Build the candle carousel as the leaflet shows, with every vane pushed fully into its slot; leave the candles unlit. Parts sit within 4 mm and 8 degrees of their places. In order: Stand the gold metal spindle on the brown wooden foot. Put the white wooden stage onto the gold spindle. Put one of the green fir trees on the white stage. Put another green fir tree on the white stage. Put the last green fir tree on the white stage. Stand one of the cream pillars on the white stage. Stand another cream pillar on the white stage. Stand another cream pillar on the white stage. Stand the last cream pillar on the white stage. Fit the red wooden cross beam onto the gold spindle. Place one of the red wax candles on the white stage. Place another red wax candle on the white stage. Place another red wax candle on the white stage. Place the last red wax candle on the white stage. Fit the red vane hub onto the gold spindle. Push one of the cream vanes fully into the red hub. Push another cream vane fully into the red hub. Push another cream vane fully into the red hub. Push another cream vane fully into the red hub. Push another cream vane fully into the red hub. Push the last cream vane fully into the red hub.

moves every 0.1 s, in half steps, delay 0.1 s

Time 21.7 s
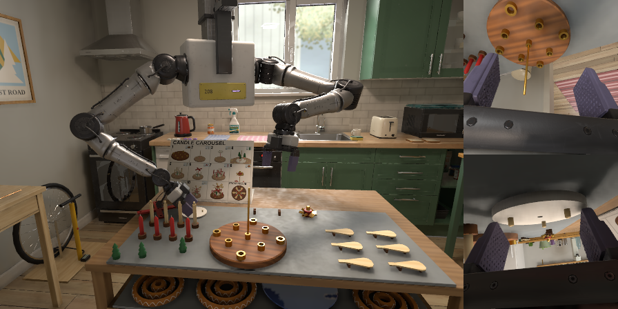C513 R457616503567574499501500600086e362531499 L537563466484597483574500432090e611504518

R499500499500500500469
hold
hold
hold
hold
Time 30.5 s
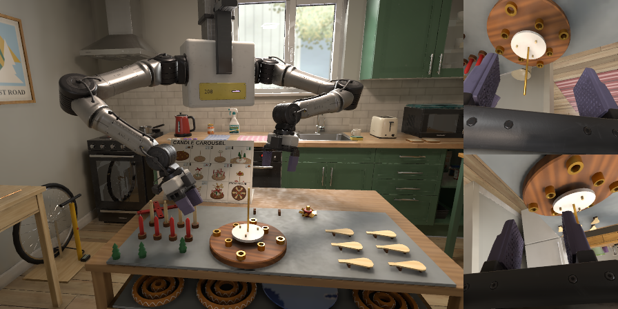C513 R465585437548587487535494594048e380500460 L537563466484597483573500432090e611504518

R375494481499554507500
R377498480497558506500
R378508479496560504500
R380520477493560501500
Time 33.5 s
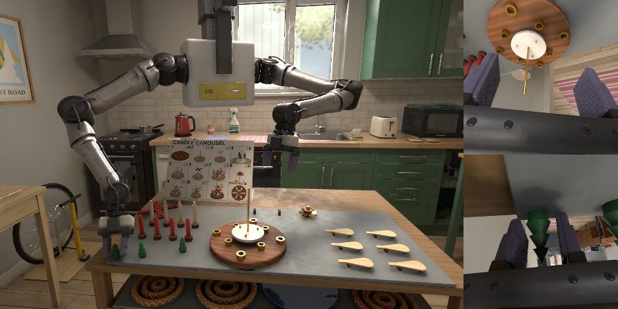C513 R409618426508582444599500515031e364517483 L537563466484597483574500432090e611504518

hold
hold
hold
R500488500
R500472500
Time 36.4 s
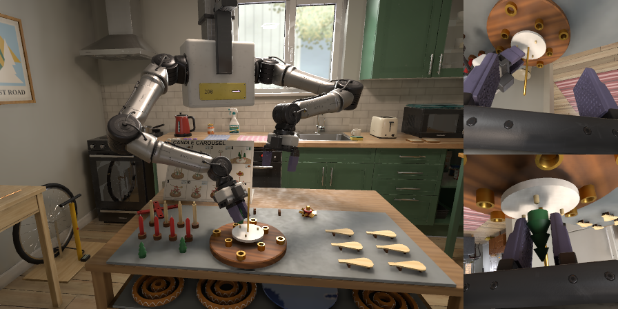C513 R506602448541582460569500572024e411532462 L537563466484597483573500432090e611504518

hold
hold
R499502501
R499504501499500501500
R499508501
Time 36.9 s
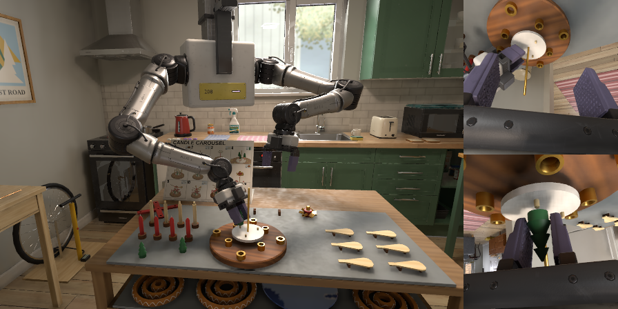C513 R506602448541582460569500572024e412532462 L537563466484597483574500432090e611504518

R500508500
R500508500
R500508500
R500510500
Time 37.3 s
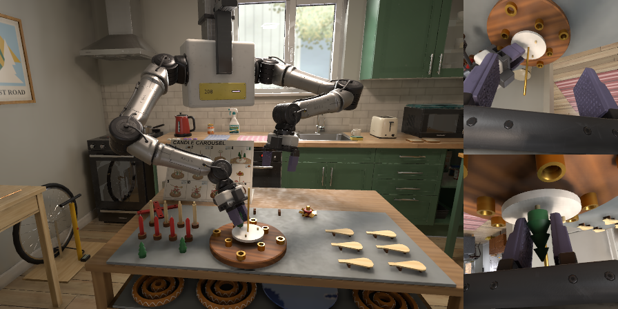C513 R506604448541582460569501572024e412533463 L537563466484597483574500432090e611504518

R500510500
R500506500e504498499
R500502500
hold
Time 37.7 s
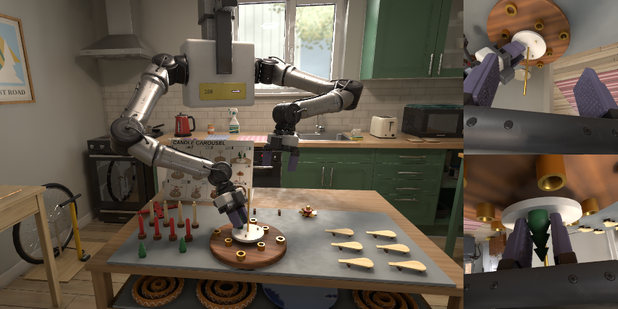C513 R506606449541582460569501572024e413534463 L537563466484597483574500432090e611504518

hold
hold
hold
R500500500500500500514
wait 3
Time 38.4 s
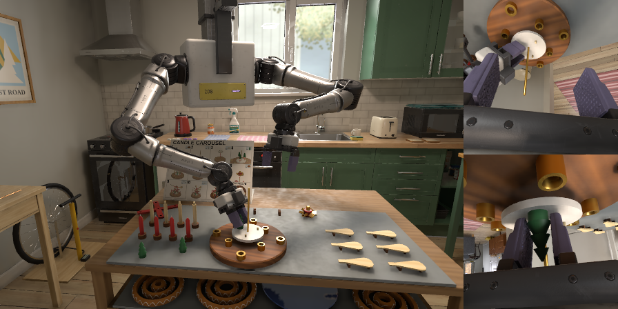C513 R506606448541582460569501572024e413534463 L537563466484597483574500432090e611504518

hold
hold
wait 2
R494482506
R487464510500500500510
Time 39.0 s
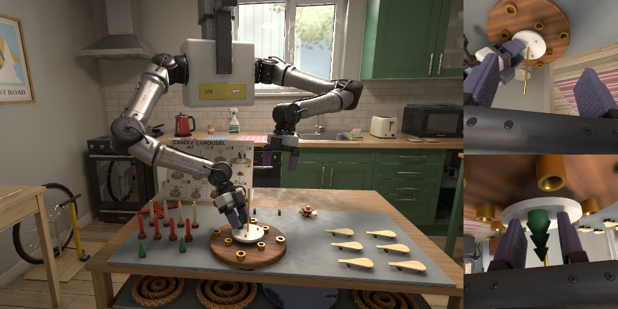C513 R506606448541582460569501572038e413534463 L537563466484597483574500432090e611504518

R480448514
R473436516500496500500e463466486
R453432508500480503500e442438477
R428436497503464506500
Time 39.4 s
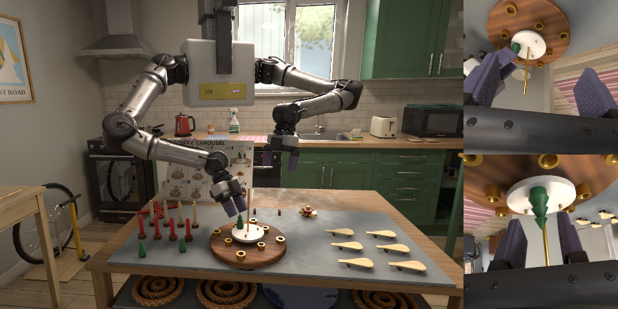C513 R502595452541582460569501573040e406529461 L537563466484597483573500432090e611504518

R405454483504458507500
R394476471504460504500
R389492464504464501500e415412509
R391500460503468500500e431414511
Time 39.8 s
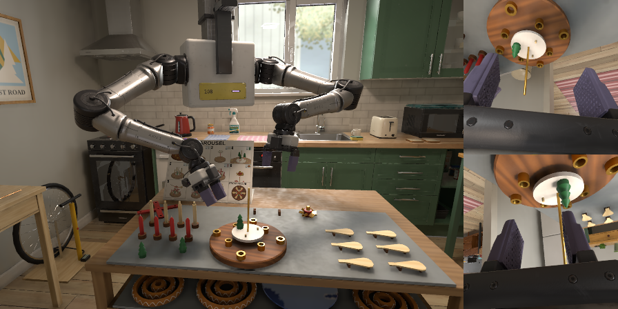C513 R482585449547584475545501589048e387510459 L537563466484597483573500432090e611504518

R402502463500472500500e453426508
R415506470500476500500
R428508474501480499500e486444497
R439508477501482499500e500452492
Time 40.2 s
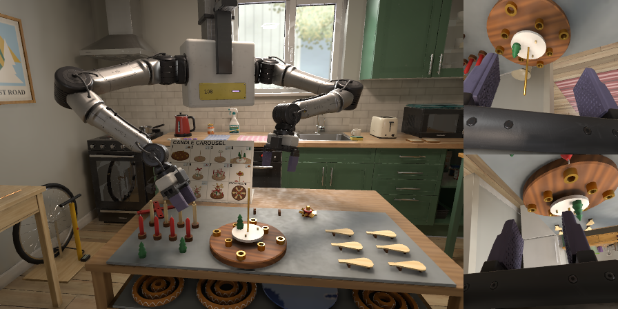C513 R461585441552584486525500597048e376494461 L537563466484597483574500432090e611504518

R455510483500484500500e511458486
R464508485499488501500e513468487
R470508488499490501500e501490499
R467512488500488500500e471524524
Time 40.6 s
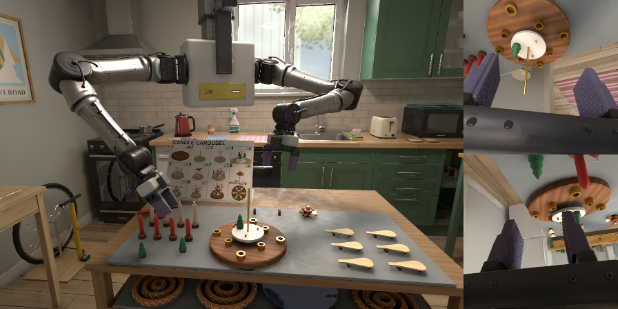C513 R450587437554584493514500599048e377485458 L537563466484597483574500432090e611504518

R462518488501486499500
R455524489501482499500
R449530484500478497500
R449538481499476496500
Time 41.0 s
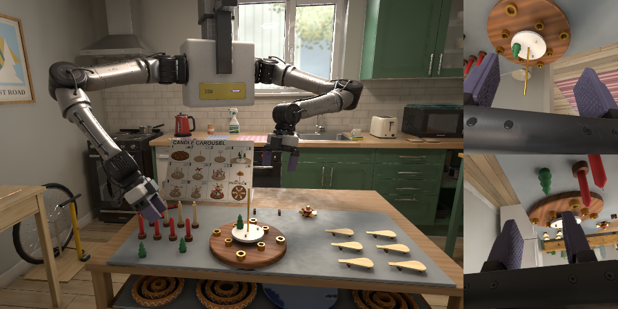C513 R441591434555584499503499600048e369493466 L536563466484597483573500432090e611504518

R456542485499478496500
R469542489499482496500
R484542493500490497500
R496536499
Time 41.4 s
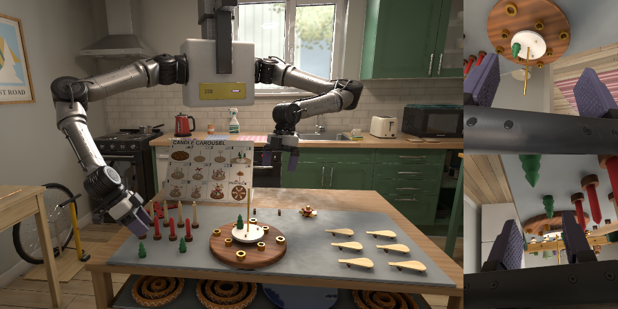C513 R432600431557582508487500599048e368503470 L537563466484597483574500432090e611504518

R500520500
hold
hold
hold
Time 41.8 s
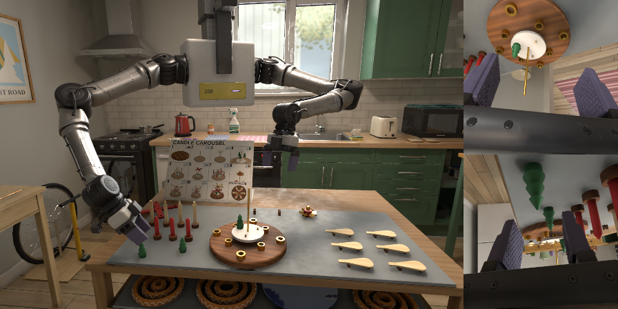C513 R431605431557582509486500599048e370507470 L537563466484597483574500432090e611504518

R500518500499500501500e510506493
R501538501
R501550501
R500552503
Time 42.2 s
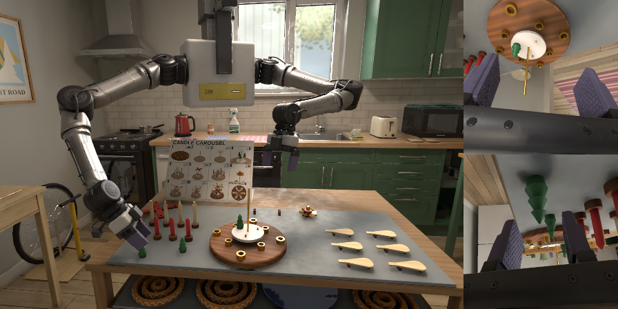C513 R431610431557582508486500599048e372509469 L537563466484597483574500432090e611504518

R499542501
R500526500
R500512500
R500504500
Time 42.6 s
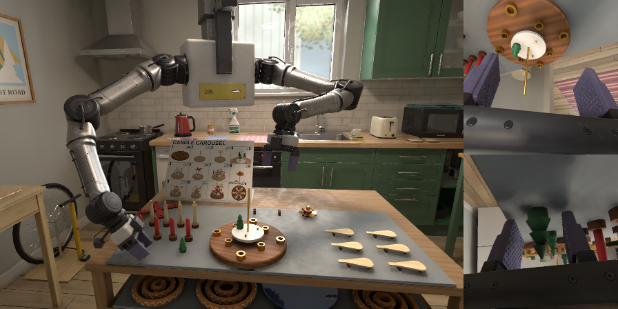C513 R431618431557582508485500599048e376516470 L537563466484597483574500432090e611504518

hold
R499500499500500500467
hold
hold
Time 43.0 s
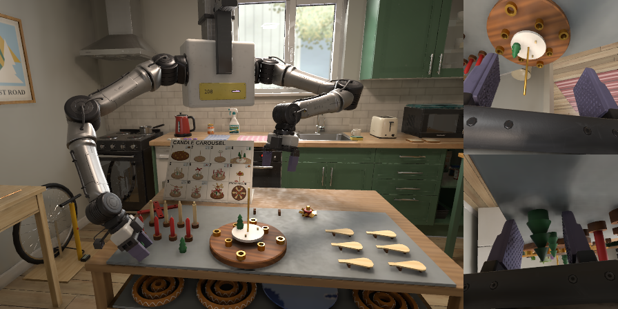C513 R431618431557582508485500599047e376517470 L537563466484597483574500432090e611504518

hold
hold
hold
hold
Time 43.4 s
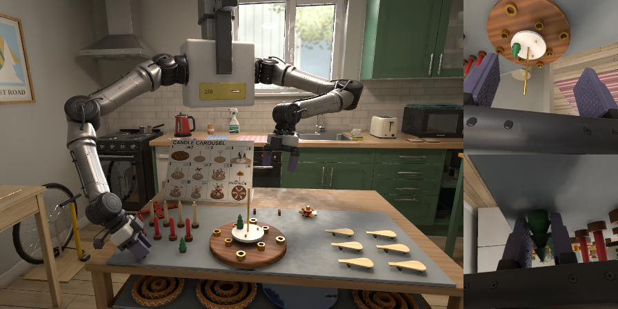C513 R431618431557582508485500599024e376517470 L537563466484597483574500432090e611504518

hold
R500488500
R503472500
R504454499500496500500e487462490
R516438498501488499500
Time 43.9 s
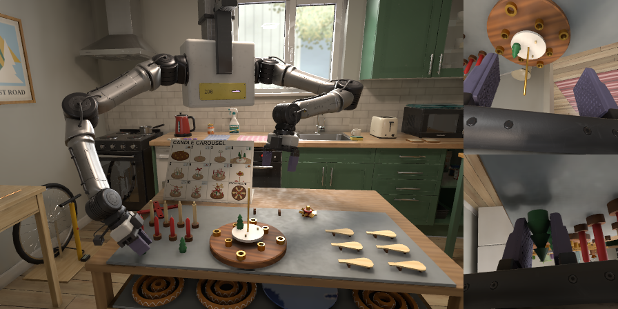C513 R432614431556582508485500599024e374514470 L537563466484597483574500432090e611504518

R542428497501472499500
R568430499500456497500
R593442499501452496500
R610456499501456496500e570492448
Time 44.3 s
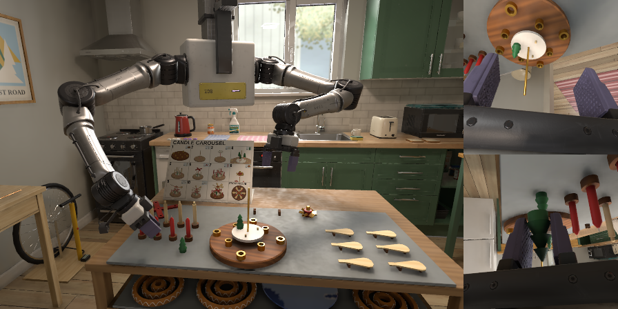C513 R442599430554581522462501592024e375506465 L537563466484597483574500432090e611504518

R619464499500460497500e584492445
R619468499500462500500
R619474502500464500500
R620478503500464500500e607506465
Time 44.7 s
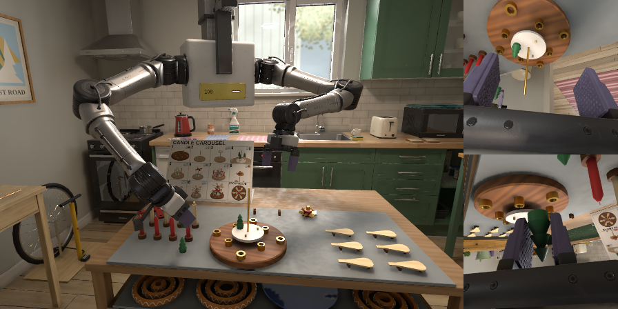C513 R468591430546580538436501576024e393505454 L536563466484597483573500432090e611504518

R620482506497460500500e621508468
R619490507497456500500e631512477
R612510520499456501500e633522493
R599526530499458501500e629528506
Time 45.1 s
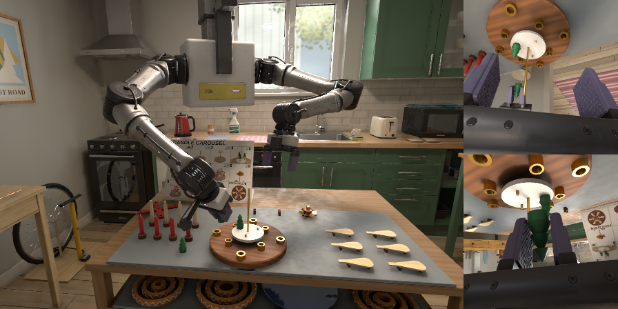C513 R494588431532581550415501552024e418507447 L537563466484597483574500432090e611504518

R568540536497462503500
R539544532497468503500
R516538521499480501500
R509530511500490500500
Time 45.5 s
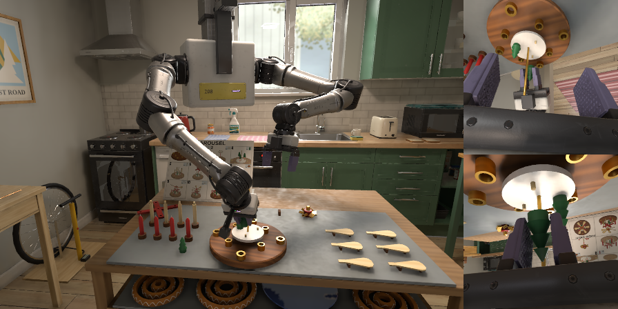C513 R508597439516582555404500528024e442514450 L537563466484597483574500432090e611504518

R503524503
R500522500
R499514499
hold
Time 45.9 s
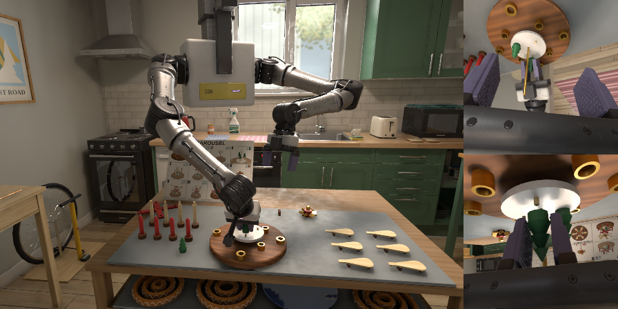C513 R508602439515582556403500525024e446518453 L537563466484597483574500432090e611504518

R500500500
hold
hold
R500504500
R500508500
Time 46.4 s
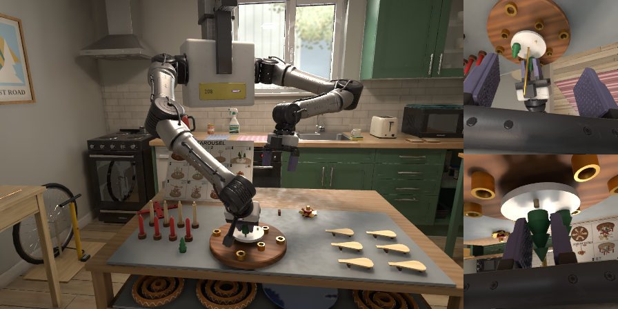C513 R508602439515582555403500525024e447519453 L537563466484597483574500432090e611504518

R500510500
R501508499
R501508499
R500508500
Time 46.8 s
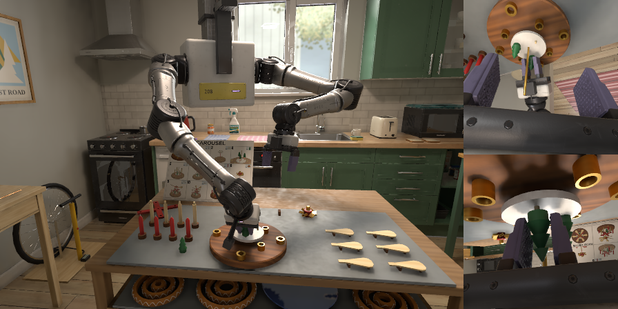C513 R508604439515582556403500525024e448520454 L537563466484597483574500432090e611504518

R500510500
R500510500
hold
hold
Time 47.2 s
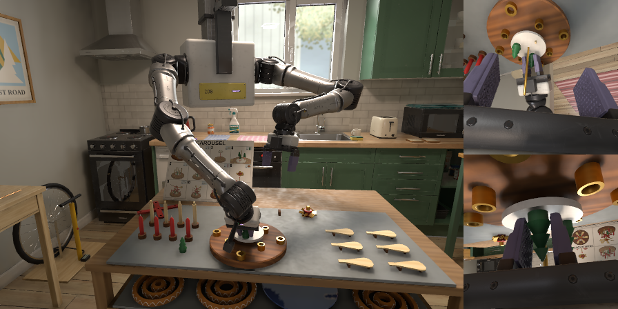C513 R508606439515582556403500526024e449522455 L537563466484597483574500432090e611504518

hold
hold
R499500499500500500514
hold
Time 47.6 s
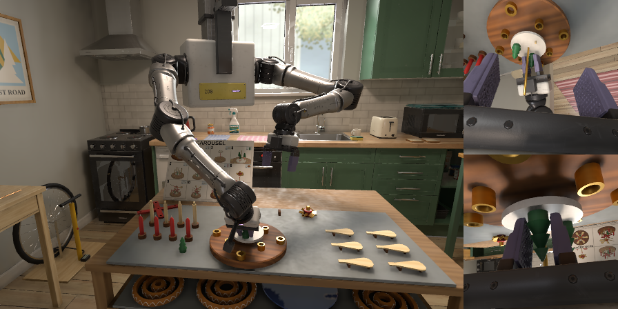C513 R508606439515582556403500525024e449522456 L537563466484597483574500432090e611504518

R500500500
hold
hold
hold
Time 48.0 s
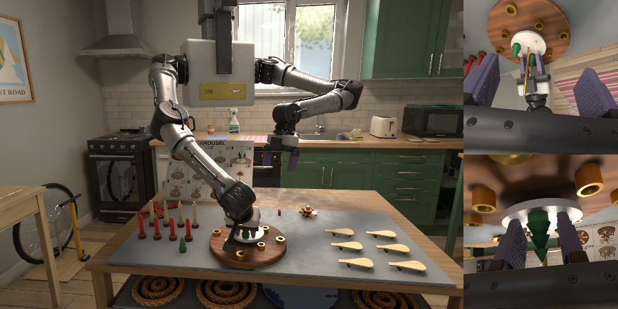C513 R508606439515582556403500526038e449522456 L537563466484597483574500432090e611504518

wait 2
R499484493 L507486507501498499500
R496464484 L517470514503496500500
R494448477e480460475 L531448522503492500500
R487440476500502500510e471454472 L543428531504488499500
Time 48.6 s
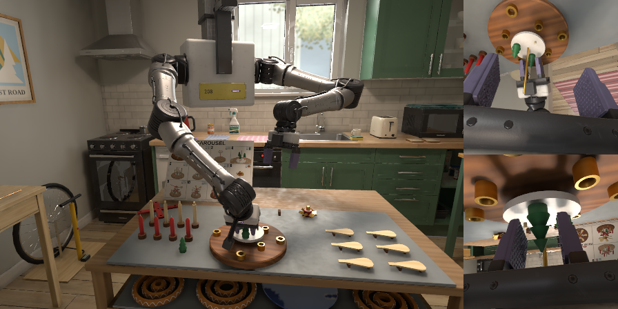C513 R508603438515582555403500525038e447519454 L538560468485597484574501433090e613502520

R463440481504512499500e436458471 L550418535507486499500
R433446488508522497500e399464474 L553414538508484497500
R405470500510524496500e380476486 L553412538508484497500
R393494510508522494500e376490501 L556410535508484497500
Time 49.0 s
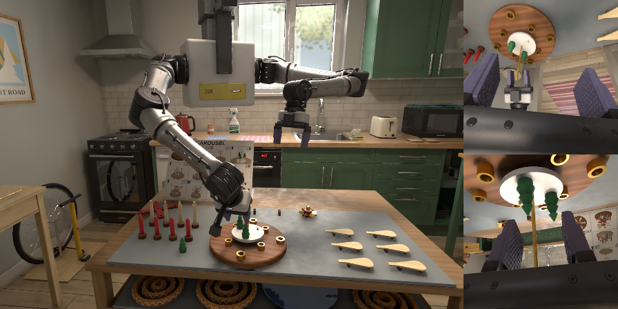C513 R500590434521580556406501534048e433510448 L549543475488598486581502441090e621492529

R388512517508520494500e380500514 L553416535508482497500
R388518517510518496500e393500521 L546428533508482497500
R393524515508518497500 L533446527507486499500
R405530514508518497500 L520464517504490499500
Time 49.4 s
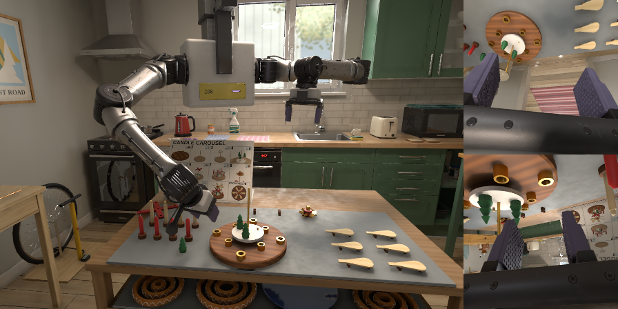C513 R476591436532576557412502548048e407508450 L560525483491599490588503453090e627481539

R432540509510516496500 L510482507
R462546505508514497500 L504496501501498499500
R486542503504508499500
R496534501
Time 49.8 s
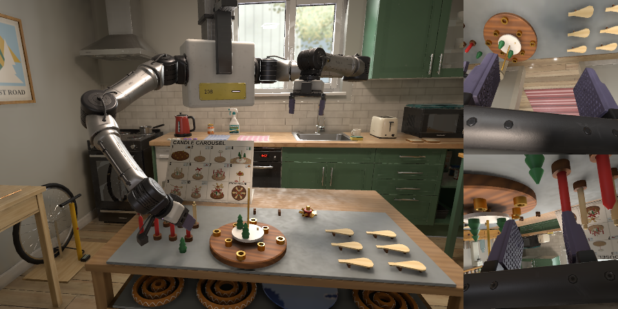C513 R460599439542571557419500559048e396514456 L563520485492599492590503457090e629479542

R500520500
Re508498497
hold
hold
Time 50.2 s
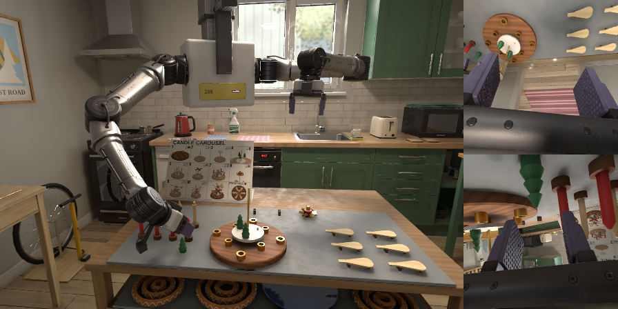C513 R460604439542571557420500560048e398517457 L563520485493599492590503457090e629479542

R500520500
R500540500
R501552501
R500552500
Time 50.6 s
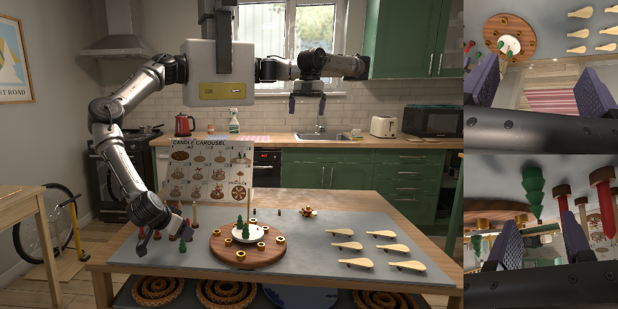C513 R460608439542571557420500560048e401519457 L563520485493599492590503457090e629479542

R500542500
R500528500
R500514500
hold
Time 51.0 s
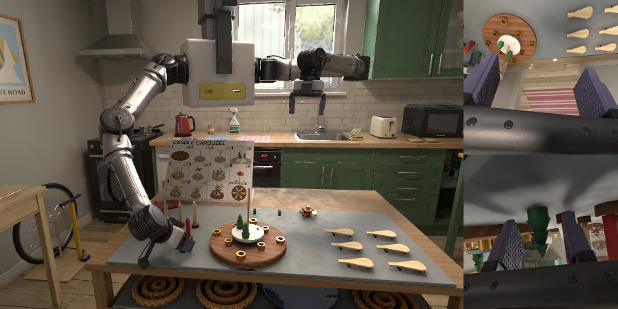C513 R460617439542571557420500560048e407527460 L563520485493599492590503457090e629478542

hold
R500498500500500500467
hold
hold
hold
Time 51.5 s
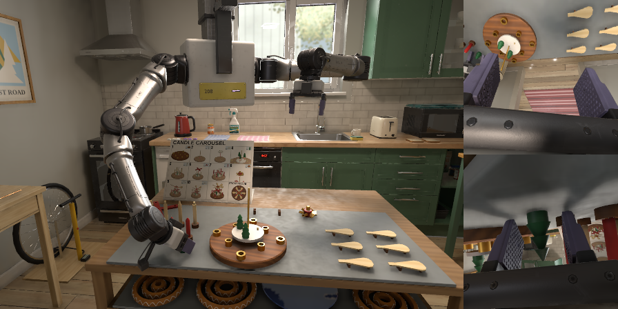C513 R460618439542571557420500560046e407527460 L563520485492599492590503457090e629478542

hold
hold
hold
hold
